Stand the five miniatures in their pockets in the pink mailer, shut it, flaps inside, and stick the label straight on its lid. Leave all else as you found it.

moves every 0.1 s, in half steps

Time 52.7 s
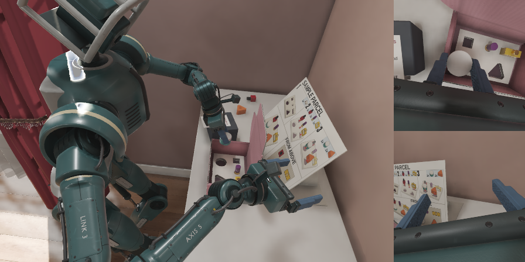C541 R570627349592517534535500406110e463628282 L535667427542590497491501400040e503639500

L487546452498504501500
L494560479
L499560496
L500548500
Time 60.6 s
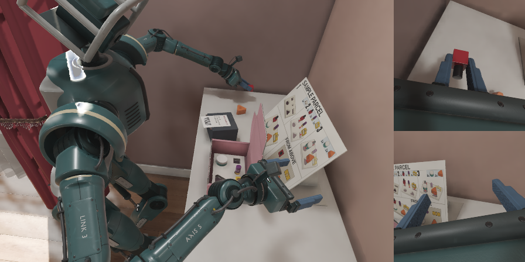C541 R570627349592517534535500406110e463627282 L578675535583556499500498400025e461620541

L467494480491492534500
L469504478490492537500
L469506478490490537500
L469508478489490536500
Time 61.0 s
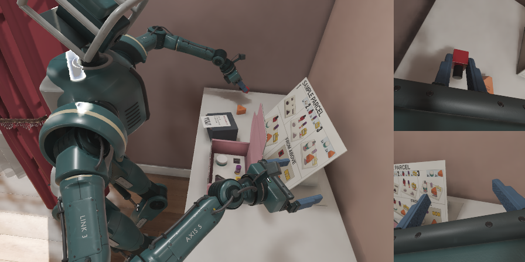C541 R570627349592517534535500406110e463627282 L570675530564577500510492401025e462617541

L470508480489490536500
L470506483490490537500
L468506481490490537500
L467504480489490536500
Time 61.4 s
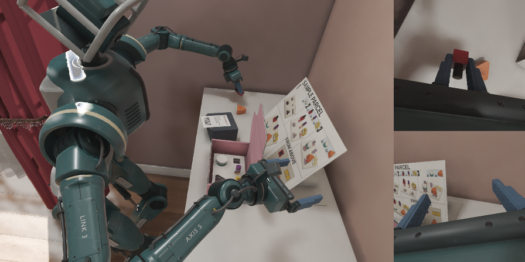C541 R570627349592517534535500406110e463627282 L563677526542591498520489403025e466617540

L467504480489490536500
L469504478490490537500
L469504478490490537500
L467502480490490537500
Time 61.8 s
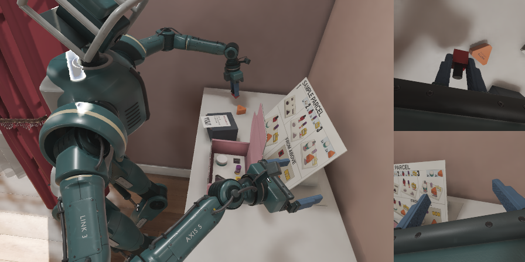C541 R570627349592517534535500406110e463627282 L556677522516598493530488405025e472617538

L466500478490490537500
L468500477489490536500
L469502478491490534500e532496483
L467500480492490536500
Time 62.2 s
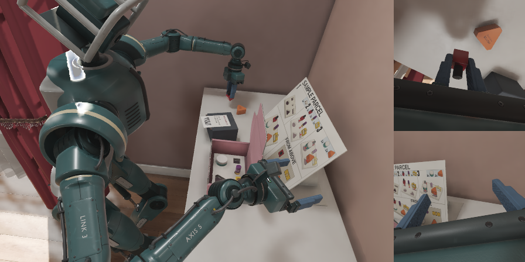C541 R570627349592517534535500406110e463627282 L549677518491599486540491409025e479617534

L467498480490492537500
L468498477489492536500
L468500477489490536500
L469502478491490534500
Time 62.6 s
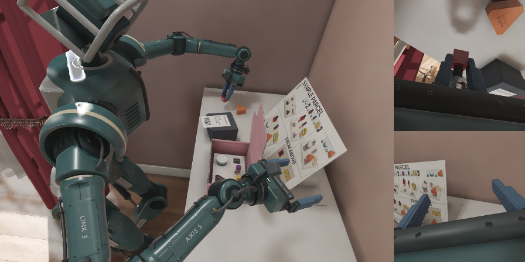C541 R570627349592517534535500406110e463628282 L542677513467592478548496412025e485618530

L475520484493492528500
L483540488494496519500
L491550494498498511500
L499544498
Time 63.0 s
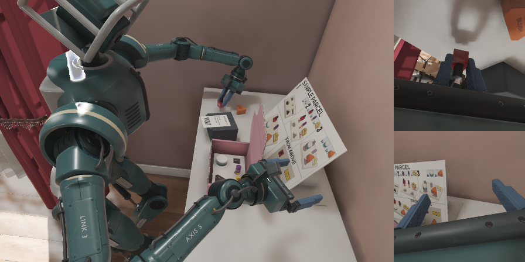C541 R570627349592517534535500406110e463628281 L539685511457586474551500414025e489622526

L500526500
hold
hold
hold
L500510500
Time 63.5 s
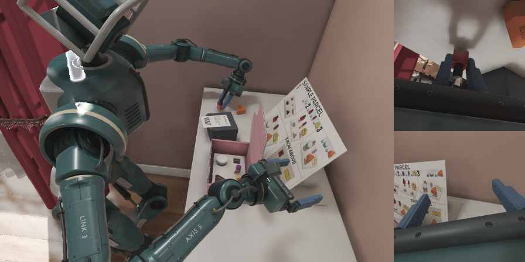C541 R570627349592517534535500406110e463627281 L539687511457587474551500414025e489624525

L500518500
L500522500
L503518500
L502510499
